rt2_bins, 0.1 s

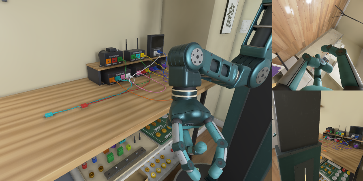R 488 72 108, 42 73 -54, 26 47 84, 30, tips 0 30 107, 18 10 152, -17 10 153. Base. Camera 705 164 370, -51 -75 -42, -83 56 1

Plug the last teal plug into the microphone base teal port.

0 128 128 128 128 128 128 203 128 128 128 128 128 128 128 128 128 150 128 128
